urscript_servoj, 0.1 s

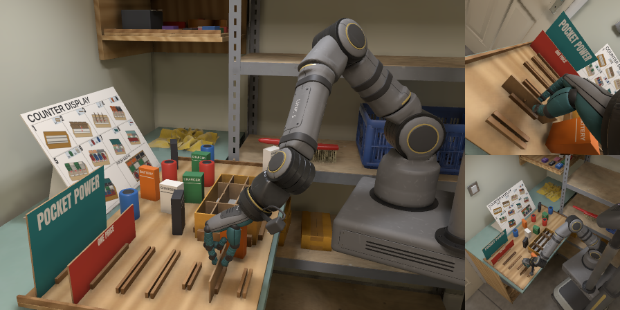R joints -26 40 48 111 -94 52 115, 324 399 48, 7 2 -100, 95 29 7, 0, tips 13 30 105, 13 48 106, 5 37 62. Torso joints 512. Base. Camera 5 933 461, 46 -83 -32, -87 -48 1
servoj([-0.4492, 0.6970, 0.8301, 1.9310, -1.6438, 0.9157, 2.0036])
rq_move(255)
set_thumb([0.013, 0.030, 0.105])
set_index([0.013, 0.048, 0.106])
set_middle([0.005, 0.037, 0.062])
set_torso([0.512])
set_base([0.000, 0.000, 0.0000])

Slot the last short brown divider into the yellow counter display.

servoj([-0.4607, 0.7121, 0.8189, 1.9260, -1.6554, 0.9229, 2.0212])
set_thumb([0.013, 0.036, 0.105])
set_index([0.014, 0.042, 0.105])
